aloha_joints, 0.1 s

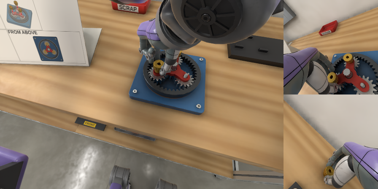R joints 132 31 -102 53 94 -50 10, 748 -214 23, 0 0 -100, 97 24 0, 20, tips 15 29 124, 23 65 125, 6 64 125, -10 42 56. L joints 151 18 -99 128 87 -105 144, 413 37 70, 0 -1 -100, -79 -62 1, 30, tips 15 -24 124, 24 -69 125, 6 -69 125, -10 -40 66. Torso joints 278. Base. Head 15 60. Camera 189 18 303, 49 13 -86, 26 -96 0
[2.633, 0.321, -1.731, 2.239, 1.518, -1.826, 2.508, 0.32, 0.015, -0.024, 0.124, 0.024, -0.069, 0.125, 0.006, -0.069, 0.125, -0.010, -0.040, 0.066, 2.308, 0.542, -1.785, 0.926, 1.640, -0.872, 0.167, 0.21, 0.015, 0.029, 0.124, 0.023, 0.065, 0.125, 0.006, 0.064, 0.125, -0.010, 0.042, 0.056, 0.278, 0.000, 0.000, 0.000, 0.267, 1.044]

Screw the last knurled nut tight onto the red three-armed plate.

[2.663, 0.203, -1.797, 2.036, 1.773, -1.889, 2.866, 0.32, 0.015, -0.024, 0.124, 0.024, -0.069, 0.125, 0.006, -0.069, 0.125, -0.010, -0.041, 0.065, 2.307, 0.541, -1.785, 0.924, 1.640, -0.871, 0.166, 0.05, 0.016, 0.039, 0.121, 0.023, 0.059, 0.123, 0.006, 0.059, 0.123, -0.010, 0.042, 0.056, 0.278, 0.000, 0.000, 0.000, 0.267, 1.043]
